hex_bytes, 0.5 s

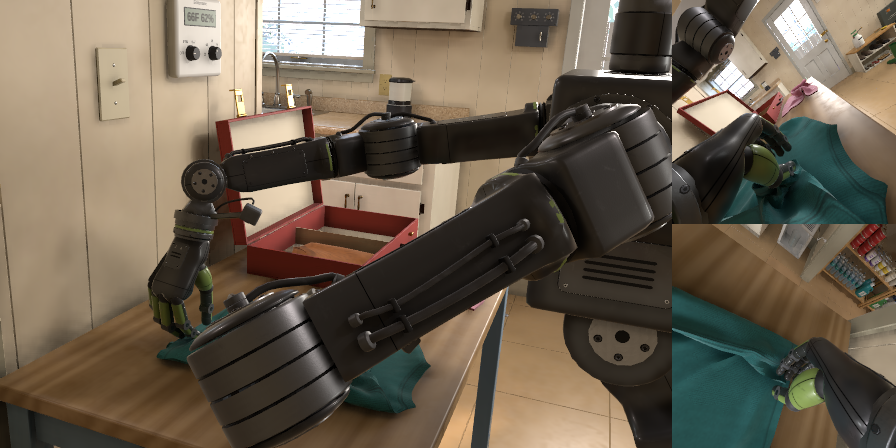R -195 429 912, 19 94 30, -51 35 -79, 16, tips 15 31 125, 21 62 125, 4 62 125, -12 63 121, -28 64 109. L 60 428 844, 15 87 47, -26 49 -83, 15, tips 15 -32 124, 21 -62 125, 4 -61 125, -13 -62 121, -27 -64 109. Base. Camera 461, 1 27 96, 100 -4 0

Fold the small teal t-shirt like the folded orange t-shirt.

7EA7287C672580D7F9C537FA7F17F48018187F97FF8247FD80080D80080380F80081D70F7D375F818802C5B8008217FD8007E18018007E58008007E38007FF7F2800800800800
